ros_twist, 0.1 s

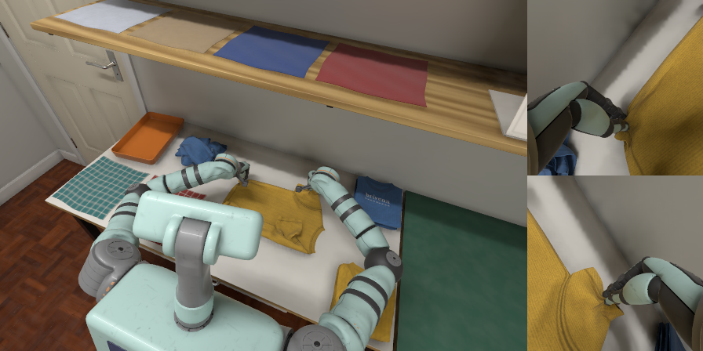R 696 -98 855, 9 0 -100, 94 33 9, 0, tips 10 37 105, 18 40 105, 3 44 106. L 653 165 827, 9 0 -100, -99 6 -9, 0, tips 14 -32 105, 18 -43 106, 4 -38 105. Base. Camera -2 -144 1641, 64 22 -74, 38 -92 5

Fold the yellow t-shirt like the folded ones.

right_twist: {linear: {x: -0.071, y: 0.001, z: 0.053}, angular: {x: 0.02, y: -0.14, z: -0.27}}
right_gripper: {position: 0.000}
right_thumb: {thumb_x: 0.000, thumb_y: 0.000, thumb_z: 0.000}
right_index: {index_x: 0.000, index_y: 0.000, index_z: 0.000}
right_middle: {middle_x: 0.000, middle_y: 0.000, middle_z: 0.000}
left_twist: {linear: {x: -0.015, y: -0.001, z: 0.019}, angular: {x: -0.04, y: -0.12, z: 0.00}}
left_gripper: {position: 0.000}
left_thumb: {thumb_x: 0.000, thumb_y: 0.000, thumb_z: 0.000}
left_index: {index_x: 0.000, index_y: 0.000, index_z: 0.000}
left_middle: {middle_x: 0.000, middle_y: 0.000, middle_z: 0.000}
cmd_vel: {linear: {x: 0.000, y: 0.000}, angular: {z: 0.00}}
